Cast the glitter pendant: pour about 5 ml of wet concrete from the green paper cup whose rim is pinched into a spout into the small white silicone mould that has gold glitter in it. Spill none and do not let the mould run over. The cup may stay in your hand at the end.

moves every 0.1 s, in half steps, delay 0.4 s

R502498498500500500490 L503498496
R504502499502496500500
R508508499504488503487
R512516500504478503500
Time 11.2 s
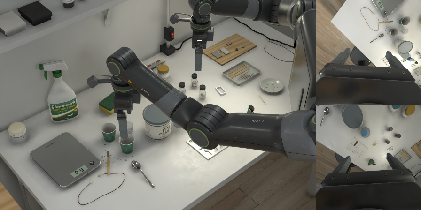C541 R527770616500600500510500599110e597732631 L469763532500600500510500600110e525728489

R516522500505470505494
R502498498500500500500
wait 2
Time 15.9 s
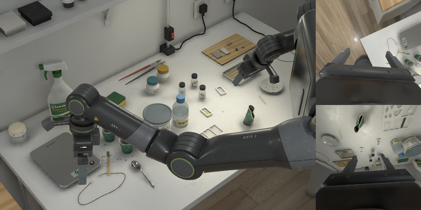C541 R567792616474589537418500442069e650729615 L439762487487598487482511598110e511728465

R515528506484538502500
R519532507482546501500
R521534507482552501500
R521536505482558499500
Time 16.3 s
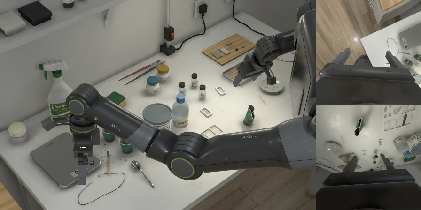C541 R568796617478591535411496455069e650730615 L439762487487598487482511598110e511728465

R523536505480566499497
R523538505480572499500
R523538505480576497500
R524534503482580495500
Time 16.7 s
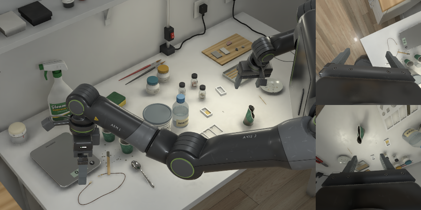C541 R572803619488595528401491488069e648731615 L439762487487598487482511598110e511728465

R520530501484580496500
R518528499485580494500
R516526498485582492500
R512524498487582490500
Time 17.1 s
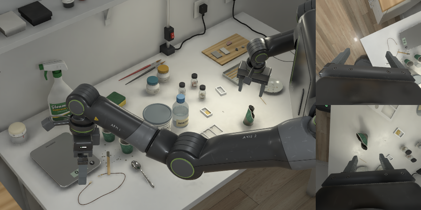C541 R577812621502599516409495542066e645734616 L439762487487598487482511598110e511728465

R513522496488582488500
R509518495488582488500
R507516495490582486497
R503514494490582484500
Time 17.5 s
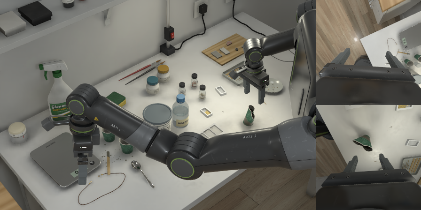C541 R580819621512599499451507587066e641735617 L439762487487598487482511598110e511728465

R499510494488580482500
R497508495489578480500
R494506497489576480500
R494506497491570480500
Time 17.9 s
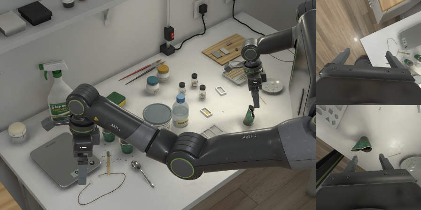C541 R582824620515597481513517598066e638737617 L439762487487598487482511598110e511728465

R492504497491564480500
R492500497490556482500
R492500497490550484500
R492500499492544485500
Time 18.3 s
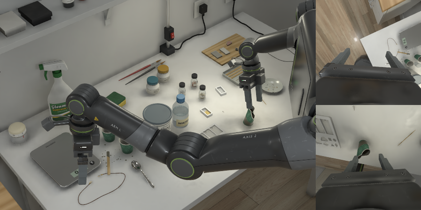C541 R581826620512592464569518570063e634739618 L439762487487598487482511598110e511728465

R492498499492540487497
R494498499494532489500
R496498499495526491500
R496498499495520493500
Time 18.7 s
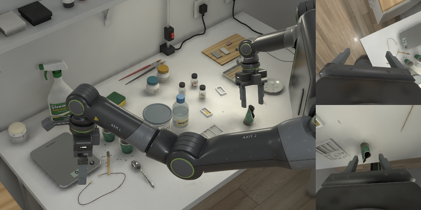C541 R579827620506588453594511532063e632740618 L439762487487598487482511598110e511728465

R498498500497514495500
R498498498498508498500
hold
hold
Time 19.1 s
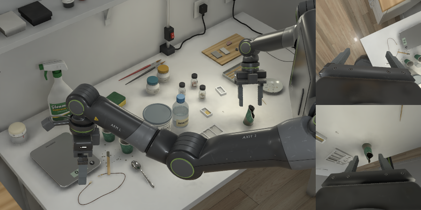C541 R577827620501585447600503507060e630741618 L439762487487598487482511598110e511728465

hold
hold
hold
hold
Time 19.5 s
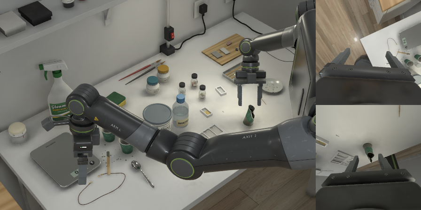C541 R577827620499584445600500500060e630741618 L439762487487598487482511598110e511728465

hold
R502516486500500500497
R500534474
R499544465500502500500
R501544466
R502534474
R501522482502500500497
R501510490
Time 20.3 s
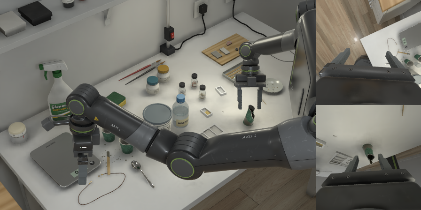C541 R576831617500584445600500500060e629744616 L439762487487598487482511598110e511728465

R503502496
hold
R502498498500500500497
hold
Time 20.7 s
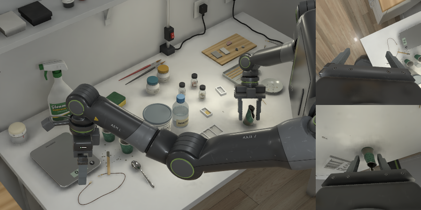C541 R576839612499584445600500499054e628750610 L439762487487598487482511598110e511728465

R502498498500500500497
hold
R500498498500500500497
hold
